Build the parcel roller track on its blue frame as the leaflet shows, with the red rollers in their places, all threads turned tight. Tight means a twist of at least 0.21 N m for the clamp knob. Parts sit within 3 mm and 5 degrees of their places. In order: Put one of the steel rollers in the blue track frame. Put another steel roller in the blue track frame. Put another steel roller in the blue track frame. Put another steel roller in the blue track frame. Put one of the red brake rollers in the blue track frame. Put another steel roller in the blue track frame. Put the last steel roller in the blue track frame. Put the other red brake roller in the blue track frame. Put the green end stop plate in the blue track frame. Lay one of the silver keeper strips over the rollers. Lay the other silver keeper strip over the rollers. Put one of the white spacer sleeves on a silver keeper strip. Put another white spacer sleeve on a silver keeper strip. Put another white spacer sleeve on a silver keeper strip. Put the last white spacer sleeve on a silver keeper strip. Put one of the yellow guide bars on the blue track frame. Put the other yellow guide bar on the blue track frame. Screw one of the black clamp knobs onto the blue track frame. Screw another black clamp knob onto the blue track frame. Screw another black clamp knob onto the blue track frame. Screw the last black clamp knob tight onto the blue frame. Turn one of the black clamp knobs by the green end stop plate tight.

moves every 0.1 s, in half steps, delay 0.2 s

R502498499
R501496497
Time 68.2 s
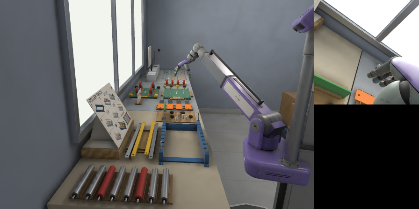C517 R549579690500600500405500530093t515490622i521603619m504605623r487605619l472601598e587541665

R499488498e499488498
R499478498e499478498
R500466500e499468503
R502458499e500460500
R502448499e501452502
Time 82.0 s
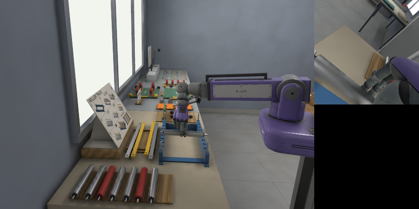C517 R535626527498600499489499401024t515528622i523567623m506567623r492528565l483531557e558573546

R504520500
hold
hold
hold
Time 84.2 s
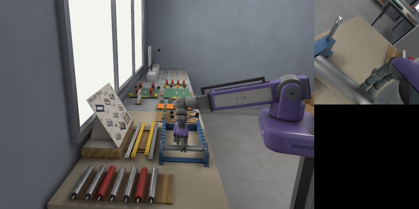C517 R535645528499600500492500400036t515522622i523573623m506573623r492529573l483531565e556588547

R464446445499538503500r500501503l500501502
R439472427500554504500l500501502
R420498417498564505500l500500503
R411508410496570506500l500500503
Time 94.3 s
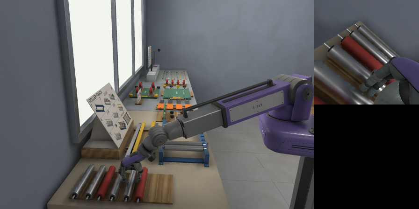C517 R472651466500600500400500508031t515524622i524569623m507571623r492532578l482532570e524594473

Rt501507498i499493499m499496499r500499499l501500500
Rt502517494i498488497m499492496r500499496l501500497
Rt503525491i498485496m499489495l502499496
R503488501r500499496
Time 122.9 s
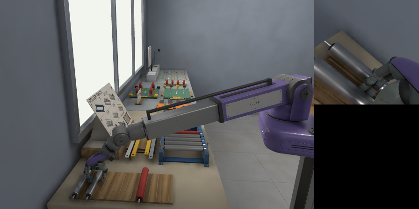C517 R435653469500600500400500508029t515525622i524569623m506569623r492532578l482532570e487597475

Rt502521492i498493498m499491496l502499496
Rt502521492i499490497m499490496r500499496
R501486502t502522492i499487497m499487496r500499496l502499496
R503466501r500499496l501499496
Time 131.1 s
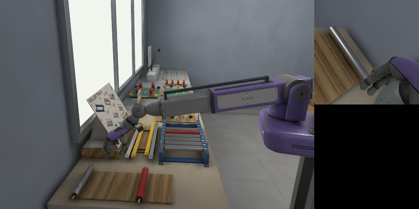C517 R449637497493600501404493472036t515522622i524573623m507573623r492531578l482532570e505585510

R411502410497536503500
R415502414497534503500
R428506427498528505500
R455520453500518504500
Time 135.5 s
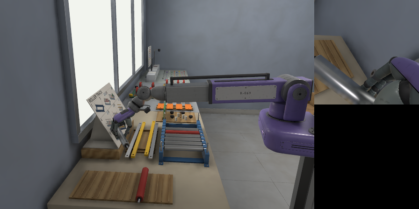C517 R460620511492600500409492459024t515528622i524567623m507566623r492528565l483531556e511569520

R588512599500468496500
R591514601500466496500
R588514599502466495500
R591516601503466497500
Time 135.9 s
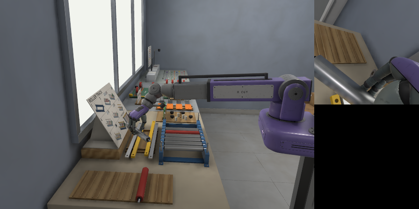C517 R477623530493600500421495439024t515528622i524567623m507566623r492528564l483531556e523571541

R590516599503466497500
R590516599500466496500
R590514599500466496500
R591514601500466496500
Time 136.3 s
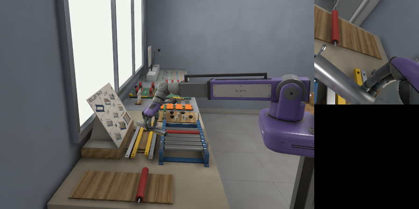C517 R495626550495600500437497422024t515528622i524567623m507566623r492528564l483531556e534574560

R588514597502466495500
R588516599502466495500
R590516599502468495500
R590516599500468496500
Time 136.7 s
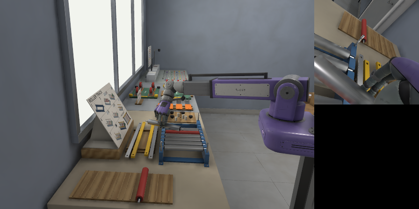C517 R513629569496600500457498410024t515528622i524567623m507566623r492528564l483531556e543576579

R590516597500466494500
R586514594500466494500
R579514586502470495500
R561518567503478497500
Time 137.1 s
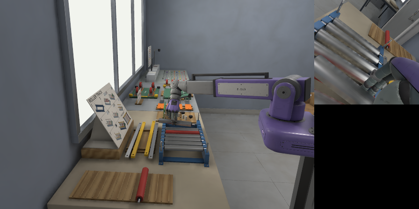C517 R531632589498600499479499402024t515528622i524567623m507566623r492528564l483531556e551579598

R536526538501488497500
R514526514501494497500
R504514505501498497500
hold
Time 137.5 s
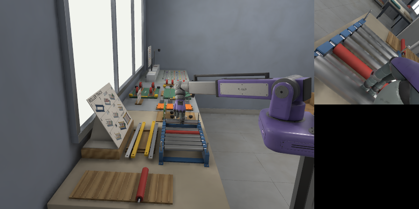C517 R541637600499600499492499400024t515528622i524567623m507566623r492528564l483531556e556582609

R502498499
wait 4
R501498497
hold
hold
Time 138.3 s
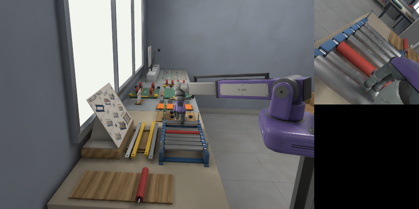C517 R541638600500600500492500400024t515528622i524567623m507566623r492528564l483531556e556584610

hold
R500514500
R500532500t501517494i499492498m499490496
R500536500t500506499i500497500m500497499r500500499
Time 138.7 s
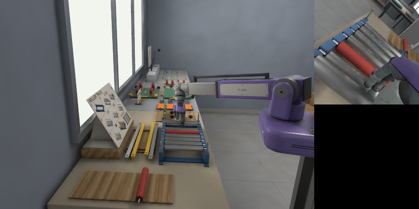C517 R541638600500600500492500400024t515528622i524567623m507566623r492528564l483531556e556584609

R502526499t500499500i500501500m500501500r500500501
R502512499r499500500
Ri500501500m500501500r500500499
Rt500500499i500501500m500502500r500500499
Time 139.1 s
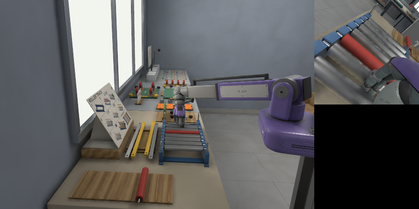C517 R541645600500600500492500400027t515526622i524568623m507567623r492528564l483531556e556589610

Rt500498500i500503500m500504500
Rt500496500i500504500m500506500
Ri500503500m500507500
Rt500498500i499500500
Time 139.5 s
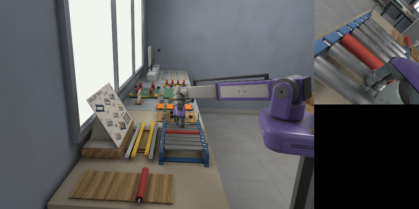C517 R541645600500600499492499400030t515524622i524570623m507568622r492528564l483531556e556590610

Ri500499500m501508501
R501494497
R500474496m501509502
R498450490
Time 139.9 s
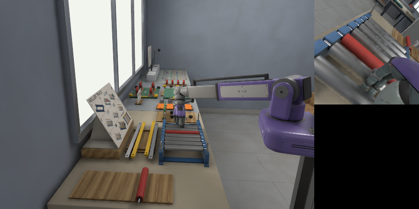C517 R541645600500600499492499400034t515522622i524571623m507569621r492528564l483531556e556590610

R491424476500506500500
R483416453500514500500m499498500r500500503l500500504
R469436424500526500500i500501500m499496500r499502509l500500505
R460464400500534500500l499501510
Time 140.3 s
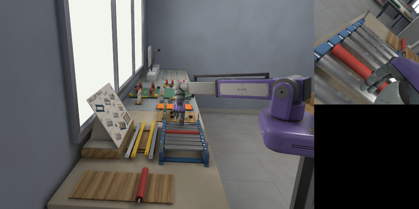C517 R540634597500600500489500401038t515522622i524571623m508578623r492528564l483531556e556582608

R454484387500538500500i500502500r500501505l500500506
R452492383500538500500r500502506l499501507
R453494385499538503500r500501503l500501503
R455496385499540503500r500501503
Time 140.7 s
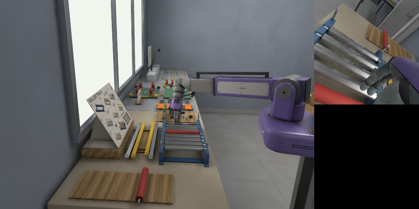C517 R531627577501600501467501406037t515522622i524573623m507574623r492530573l482531565e555574591

R454496383499540503500r500501502l500501504
R452496383499540503500
R452494383499538503500
R455496385499538503500
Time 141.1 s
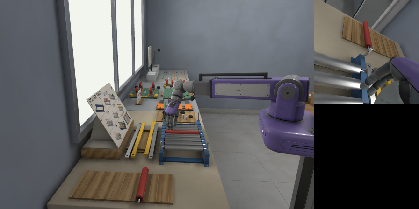C517 R522626554501600500443501418037t515522622i524573623m507574623r492531578l482532569e555573568

R454496383499540503500
R452496383499540503500
R453496385499538503500
R453496385499538503500
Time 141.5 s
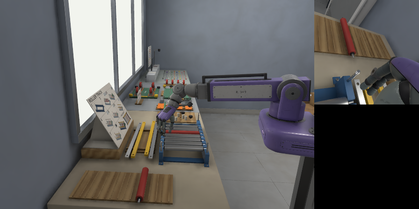C517 R512625531501600500423501436037t515522622i524573623m507574623r492532578l482532570e554572545

R455496385499540503500
R453494385499538503500
R453494385501538502500
R453494385501538502500
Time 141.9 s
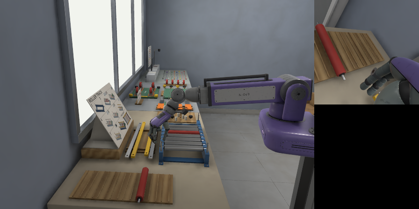C517 R502625507501600500409501459037t515522622i524573623m507574623r492532578l482532570e551571522

R453496385499540503500
R453498385499538503500
R454510387499538503500
R460530398499534503500
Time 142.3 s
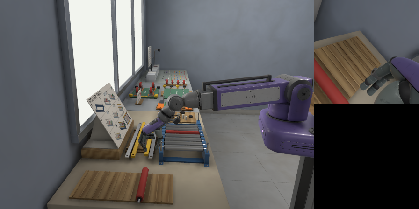C517 R492624484501600500401501485037t515522622i524573623m507574623r492532578l482532570e545571498

R470564426498526501500
R483582455498516501500
R493574481
R500548494
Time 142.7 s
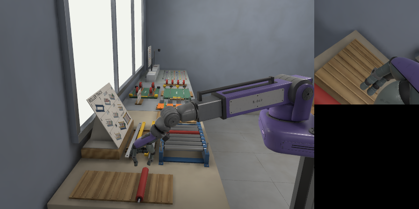C517 R484633466501600500400501506037t515522622i524573623m507574623r492532578l482532570e537577476

R503522501
hold
hold
hold
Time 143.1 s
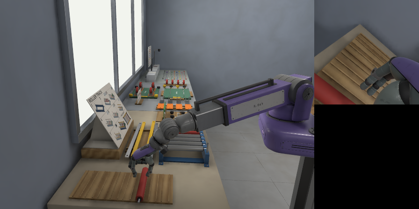C517 R484642464500600500400500508037t515522622i524573623m507574623r492532578l482532570e535586473

R501498502
hold
R501498504
hold
R501498504
hold
R501498502
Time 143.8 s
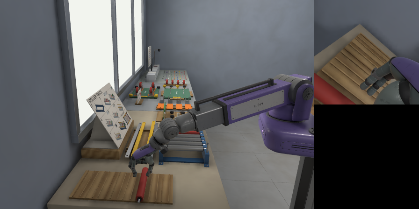C517 R484642465500600500400500508037t515522622i524573623m507574623r492532578l482532570e536586473

hold
R503502501
R505514502
R507526502502500499500
R507540502
R506544500t500502500i500498500m500496499
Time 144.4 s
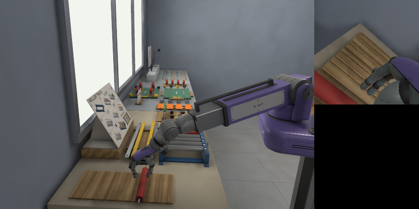C517 R484644465500600500400500508037t515522622i524573623m507574623r492532578l482532570e536587473

R504538500t500506500i500494500m500494499
R503524501t500509500i500491500m500494500
Rt500504500i500495500m500495500
R501502502t500499500m500498500
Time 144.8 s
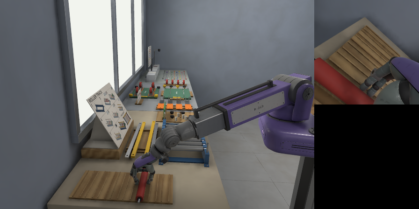C517 R485652465500600500400500508030t515525622i524570623m507569623r492532578l482532570e536594473

Rt501507498i499496499m499497499r500499498l500500499
Rt502517495i498492498m499493497r500499496l501499497
Rt503525491i498488497m499489496l502499496
R503482501r500499496l502499496
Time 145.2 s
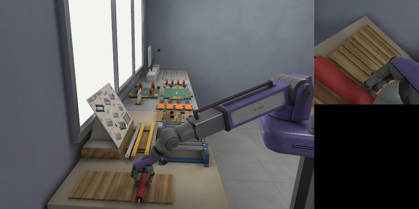C517 R485653465500600500400500508026t515526622i524567623m506567623r492531578l482532570e536596473

R503458501t503524491i499487497m500489496r500499496l502499496
R507426497501486502500r500499496l501499496
R515402490500468500500r500499496l501499496
R525400482500450500500r500499496l501499496
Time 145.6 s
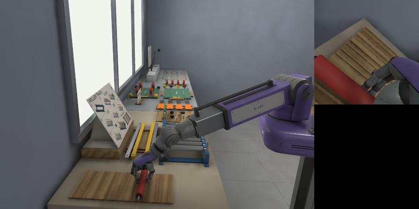C517 R485648465500600501400500507024t515528622i524567623m506567623r492530573l483531564e536593473

R532412477498436501500t502523491r500499496
R535422474498426501500r500499496l500500498
R533428475498426501500r500499496
R528440479498438501500
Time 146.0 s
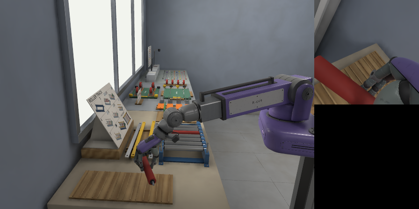C517 R490630461500600501404500471024t515528622i524566623m507567623r492529569l484530560e540578477

R522456485497456499500r500500496l500501499
R512474493499474498500
R506486498
hold
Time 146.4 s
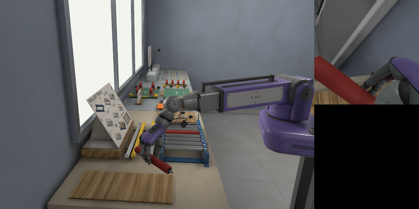C517 R495620457499600501422500437024t514528622i524566623m507567623r492528566l483530558e540568482

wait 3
R503498501
hold
R503498501
hold
hold
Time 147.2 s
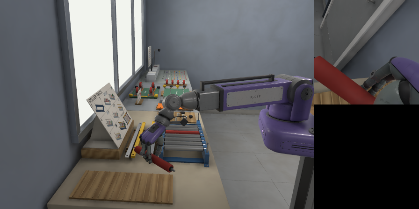C517 R495619456500600501424500435024t514528622i524566623m507567623r492528565l483531557e539567482

Rt504523492r499500498l501500500
B500498500
B501493500
B501486500
B502479500
B502472499
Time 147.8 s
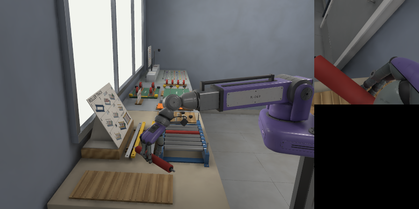C517 R496619457500600501424500435024t515528622i524566623m507567623r492528564l483530557e539567484

B503466499
B503460499
B504454499
B505448499
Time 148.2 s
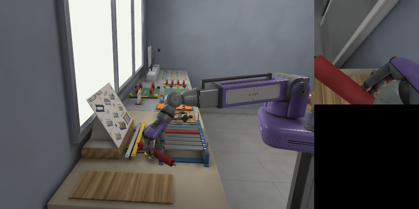C517 R498619469500600501424500435024t515528622i524566623m507567623r492528564l483530557e542567495

B505443499
B505439499
B505437499
B506433499
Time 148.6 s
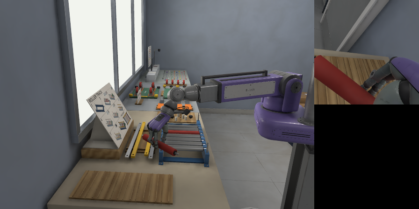C517 R503619490500600501424500435024t515528622i524566623m507567623r492528564l483530557e547567516

B506430499
B506427499
B506426499
B507427499
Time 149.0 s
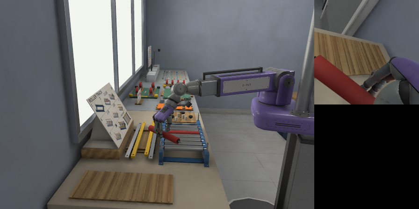C517 R509619518500600501423500436024t515528622i524566623m507567623r492528564l483530557e553567544

B507426499
B506426499
B506428499
B506431498
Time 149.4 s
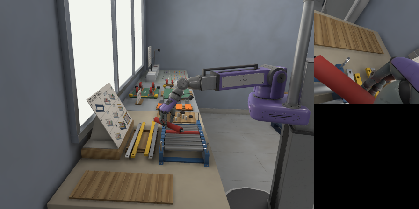C517 R516619550500600501423500436024t515528622i524566623m507567623r492528564l483530557e560567575

B506432498
B505436499
B505440499
B505444499
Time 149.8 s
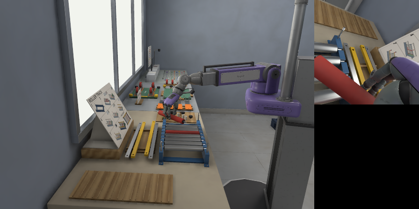C517 R523619580500600501423500436024t515528622i524566623m507567623r492528564l483530557e567567605

B504449499
B504454500
B504460500
B503466499
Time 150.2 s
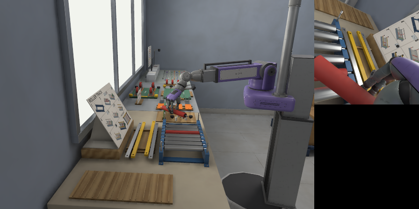C517 R528619604500600500423500436024t515528622i524566623m507567623r492528564l483530557e572567629

B502473499
B502479500
B501486500
B500492500
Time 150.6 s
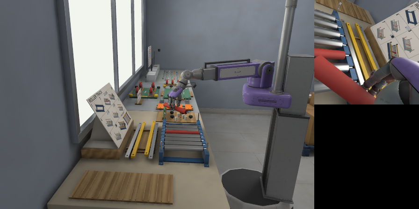C517 R532619619500600500423500437024t515528622i524566623m507567623r492528564l483530557e576567644

hold
hold
hold
hold
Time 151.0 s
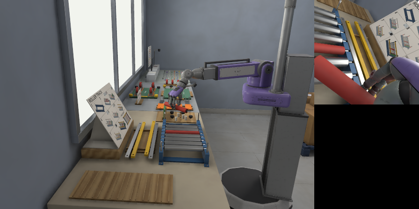C517 R533619623500600500423500437024t515528622i524566623m507567623r492528564l483530557e577567648

R503496501500498500500
R507502497500490500500
R512508491500478500500
R519518482500460500500
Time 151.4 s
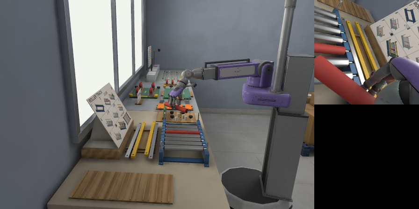C517 R533619623500600501423500436024t515528622i524566623m507567623r492528564l483530557e577567648

R523524476500446500500
R528528472497436499500
R530530472497434499500t502523492m499488496
R530528472497436499500
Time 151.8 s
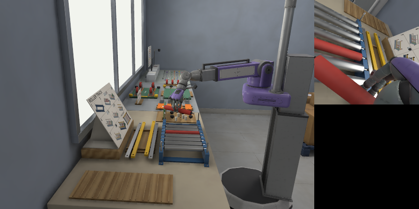C517 R536624618499600501445501416024t515528622i524566623m507567623r492528564l483530557e574570648

R526528473500442500500
R519534482499458498500
R511538489499474498500
R506536498
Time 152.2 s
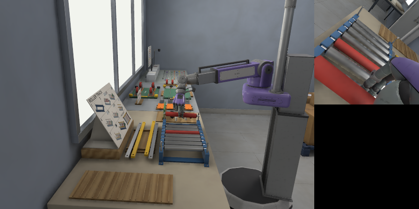C517 R542630613499600500485500401024t515527622i524566623m506567623r492528564l483530557e568576646

R504532500500496500500
R503518501
hold
hold
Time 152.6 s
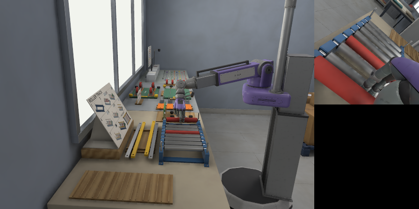C517 R543638612500600500492500400024t515527622i524566623m506567623r492528564l483530557e566582645

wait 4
R501496502
hold
hold
R503496501
hold
R503506501
R503522501498502501500
R503532503t501512497i499494499m500494498r500500499l500501500
